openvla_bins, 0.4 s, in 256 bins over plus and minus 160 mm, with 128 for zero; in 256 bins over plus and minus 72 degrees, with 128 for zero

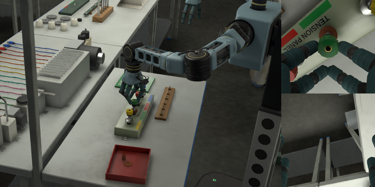R 263 -390 2230, -6 88 47, -48 39 -79, 112, tips 19 -66 131, 19 66 131, -19 66 131, -19 -66 131. L -38 22 1805, -6 88 48, -77 26 -58, 22, tips 18 19 131, 19 -19 131, -19 -6 127, -19 6 127. Base. Camera 981, 6 -88 -47

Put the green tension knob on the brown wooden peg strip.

128 128 128 128 128 128 255 128 128 128 128 128 128 128 128 128 128 128 128 125 133 117 133 50 86 16 128 128 128 128 129 128 128 128 128 128 128 128 128 128 128
